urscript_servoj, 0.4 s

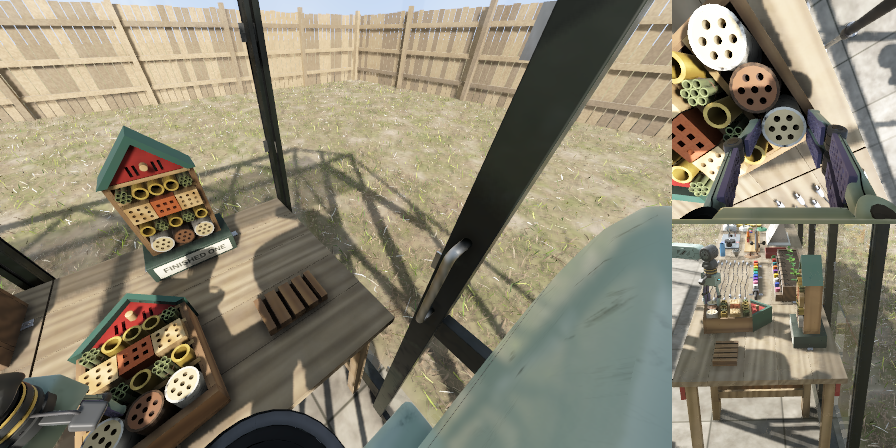R joints -110 99 74 136 72 94 93, 471 208 102, 0 0 -100, -86 50 0, 58. Torso joints 584. Base. Camera 224 -50 563, 61 -45 -65, -59 -80 0
servoj([-1.9184, 1.7331, 1.2928, 2.3655, 1.2606, 1.6453, 1.6172])
rq_move(132)
set_torso([0.584])
set_base([0.000, 0.000, 0.0000])

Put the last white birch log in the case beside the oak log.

servoj([-1.9168, 1.7557, 1.2389, 2.3433, 1.2078, 1.6719, 1.6228])
rq_move(135)
